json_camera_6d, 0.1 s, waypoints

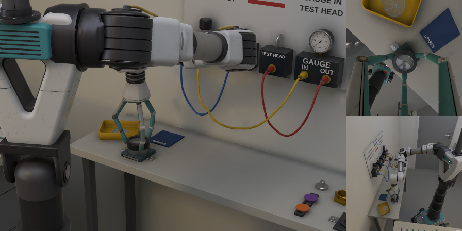R -111 82 1808, 0 92 40, 97 9 -21, 65, tips 0 -37 198, 33 21 199, -34 21 199. Base. Camera 841, 0 -92 -40
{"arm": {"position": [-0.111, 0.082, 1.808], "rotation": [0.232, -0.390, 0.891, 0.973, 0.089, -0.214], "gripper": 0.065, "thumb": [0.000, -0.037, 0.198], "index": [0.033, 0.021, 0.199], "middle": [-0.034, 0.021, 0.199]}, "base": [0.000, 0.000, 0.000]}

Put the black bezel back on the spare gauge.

{"arm": {"position": [-0.112, 0.082, 1.809], "rotation": [0.208, -0.388, 0.898, 0.978, 0.086, -0.189], "gripper": 0.068, "thumb": [0.000, -0.039, 0.198], "index": [0.035, 0.021, 0.199], "middle": [-0.035, 0.021, 0.199]}, "base": [0.000, -0.001, 0.000]}
